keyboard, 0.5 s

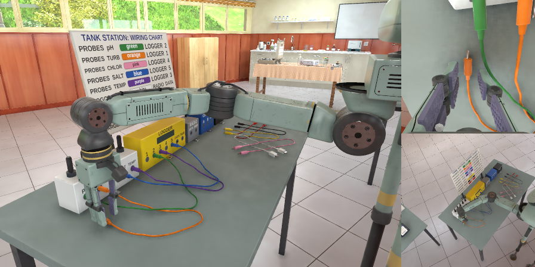R -231 400 553, 0 100 0, 57 0 82, 30. Base. Camera 436, 0 34 94, 100 0 0

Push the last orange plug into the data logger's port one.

> f14
